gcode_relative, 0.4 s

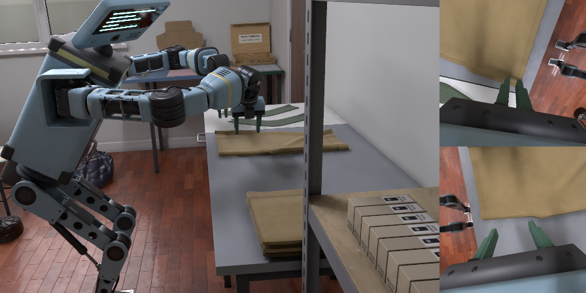R 633 -160 112, 1 34 -94, 100 1 1, 65. L 567 100 101, 4 -2 -100, -100 1 -4, 14. Base. Camera 448 -1601 570, 5 94 -34, 100 -8 -5

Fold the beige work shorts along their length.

T2 G91 G1 X-4.7 Y2.2 Z1.7 A0.7 B1.8 C0.0 S13.6
